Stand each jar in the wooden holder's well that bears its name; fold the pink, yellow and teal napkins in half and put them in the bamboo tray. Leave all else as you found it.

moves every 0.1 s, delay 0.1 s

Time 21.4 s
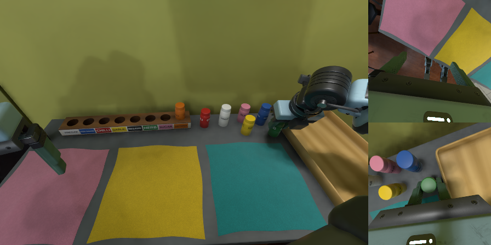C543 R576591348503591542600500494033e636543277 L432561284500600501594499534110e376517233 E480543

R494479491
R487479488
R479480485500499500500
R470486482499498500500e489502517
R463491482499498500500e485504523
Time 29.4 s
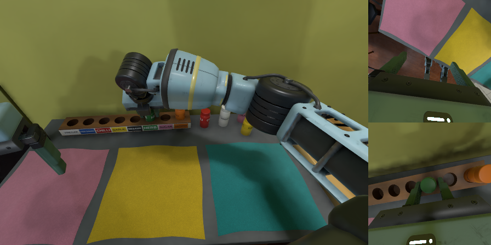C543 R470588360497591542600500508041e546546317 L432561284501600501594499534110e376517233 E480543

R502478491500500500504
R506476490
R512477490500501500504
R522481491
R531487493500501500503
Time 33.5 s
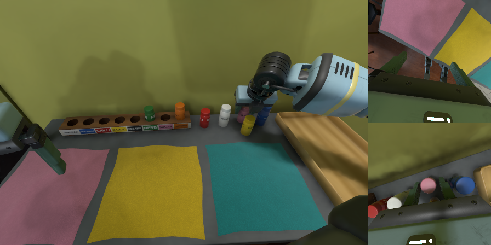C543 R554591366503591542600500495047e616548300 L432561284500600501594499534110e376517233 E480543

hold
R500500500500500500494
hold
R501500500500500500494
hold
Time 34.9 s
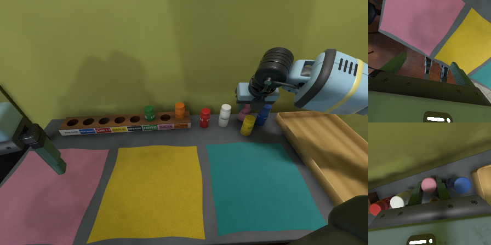C543 R554587366502591542600500495033e617547300 L432561284500600501594499534110e376517233 E480543

R500468501
R498464500
R493466500
R487469499e490487508
R480476499500499500500
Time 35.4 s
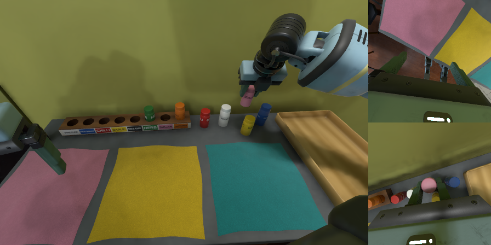C543 R552570366502591542600500495033e614542302 L432561284500600501594499534110e376517233 E480543

R472482498500497500500
R464490497500497500500
R458495496500497501500
R456498496500497500500
R456498496500496500500
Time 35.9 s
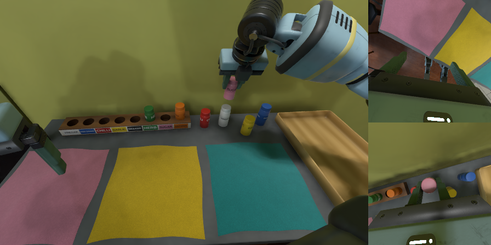C543 R534564364500591542600500499033e603538309 L432561284500600501594499534110e376517233 E480543

R456498495500496500500
R456498496500497501500
R456498496501497501500
R455499497501497500500
R456501498500498500500
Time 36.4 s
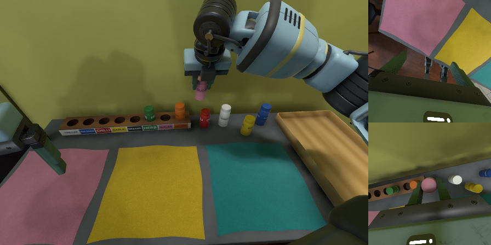C543 R511563362497590543600500506033e584537316 L432561284500600501594499534110e376517233 E480543

R456502499
R459504500500499500500
R462506501
R470511501
R478516500
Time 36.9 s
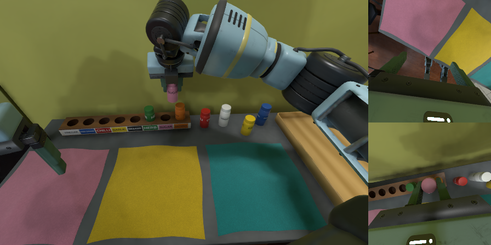C543 R489565362497591542600500507033e564536319 L432561284500600501594499534110e376517233 E480543

R486519500
R492521500
R496520500
R499517500
R500514500
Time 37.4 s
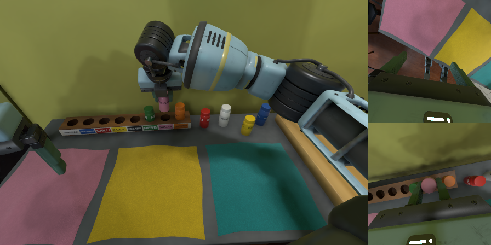C543 R483575362497591542600500507033e558541319 L432561284500600501594499534110e376517233 E480543

R500511500
R500506499
hold
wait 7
R500500500
R501501498
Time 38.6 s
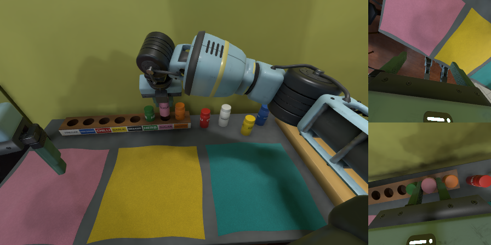C543 R483579362497591542600500507033e558543319 L432561284501600501594499534110e376517233 E480543

R501503497
R501505498
R500505500
R499505500
R499505500
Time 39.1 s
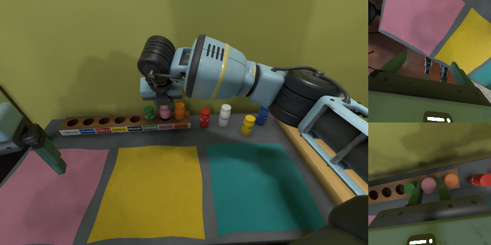C543 R483581362497591542600500507033e559544319 L432561284501600501594499534110e376517233 E480543

R500505500
R500505500
R500506500
R500500500
hold
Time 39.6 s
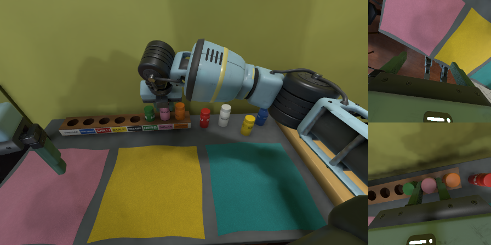C543 R483584362497591542600500507033e559546319 L432561284500600501594499534110e376517233 E480543

hold
hold
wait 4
R501500500
R501501499
R500502499
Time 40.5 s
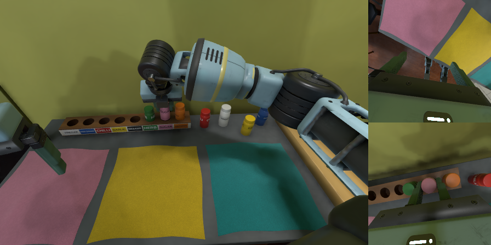C543 R483583361497591542600500507033e559545319 L432561284501600501594499534110e376517233 E480543

R500504500
R500505500
R500505500
R500505500
R500506500
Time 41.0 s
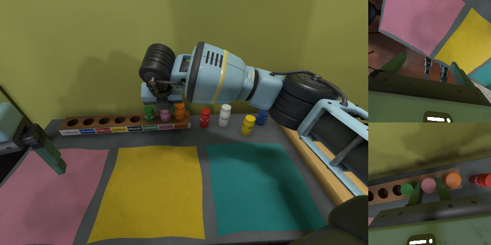C543 R483585361497591542600500507033e559546318 L432561284501600501594499534110e376517233 E480543

R500506500
R500505500
R500505500
R500505500
R500505500
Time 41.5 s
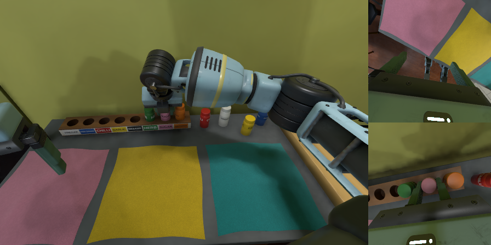C543 R483588361497591542600500507033e559548318 L432561284501600501594499534110e376517233 E480543

R500506500
R500500500
hold
hold
hold
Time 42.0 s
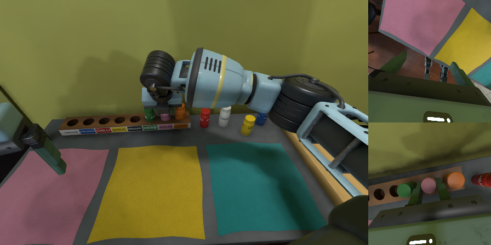C543 R483588361497591542600500507033e559548318 L432561284501600501594499534110e376517233 E480543

hold
hold
R500500500500500500510
R500500500500500500504
hold
hold
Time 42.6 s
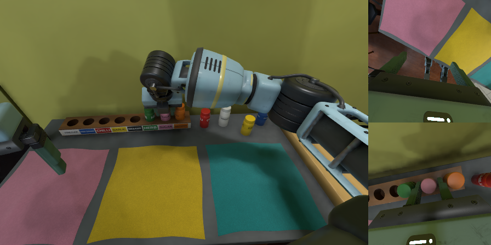C543 R483588361497591542600500507037e559548318 L432561284501600501594499534110e376517233 E480543

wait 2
R500495498
R501489495
R501482493
R501477491500500500503
R502473487
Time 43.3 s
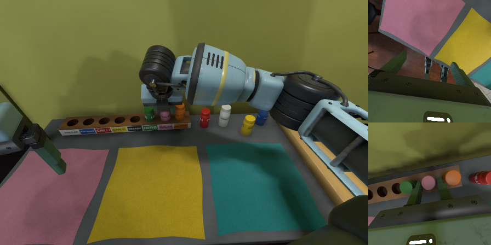C543 R484584360497591542600500508037e560546319 L432561284501600501594499534110e376517233 E480543

R506471485499500500504
R517477484498499500500
R528486484497498499500
R537493485495497499500
R540496485494497499503
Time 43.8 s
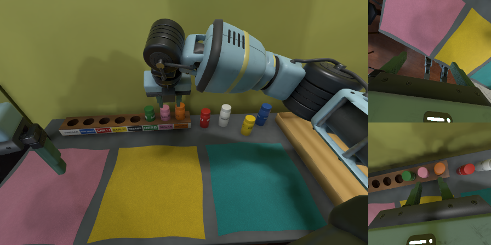C543 R490572352496591540600500509041e567540319 L432561284501600501594499534110e376517233 E480543

R542497485494497499500
R542498485494497498500
R541498486494497498500
R541497486495497499500
R542497485495497499500
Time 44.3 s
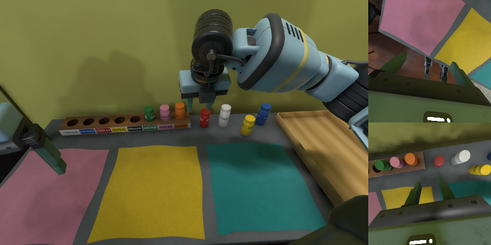C543 R512570343496595531599499515044e588541315 L432561284501600501594499534110e376517233 E480543

R541497485494497499504
R541497485494497498500
R541497486494497498500
R542497485494496499500
R543496485494496499503
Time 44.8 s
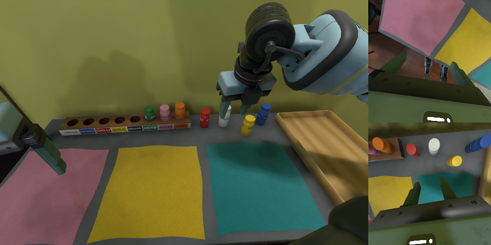C543 R535568335497598521598499521048e607541307 L432561284501600501594499534110e376517233 E480543

R542496485495497498500
R541497485495497498500
R541497486494497499500
R541497486494497499500
R539497486495497498500
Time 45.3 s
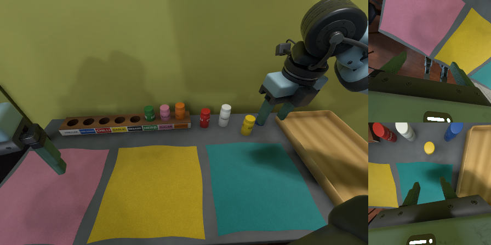C543 R557567327498599511596499528051e625539292 L432561284501600501594499534110e376517233 E480543

R535497487496497498503
R531497489496498499500
R528497491496498499500
R523498492
R519499493498499499500
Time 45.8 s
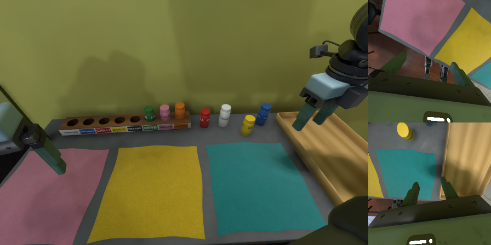C543 R575565321499600503595500532054e635538278 L432561284501600501594499534110e376517233 E480543

R514499495498499499500
R510499497
R506500498499500500500
R502500499
hold
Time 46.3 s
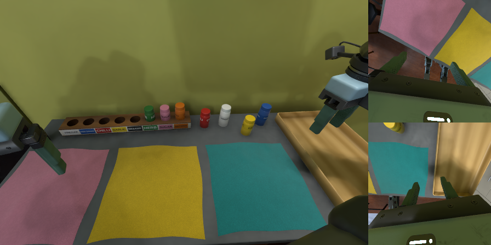C543 R582565318500600500594500534054e639537272 L432561284501600501594499534110e376517233 E480543

hold
B500500497
B501498488
B501496475
B502495462
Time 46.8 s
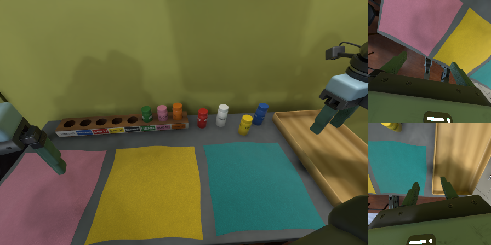C543 R582565318500600500594500534054e638537274 L432561284501600501594499534110e375517232 E480543

B503494451
B503492442
B503490433
B503490428
B504490423
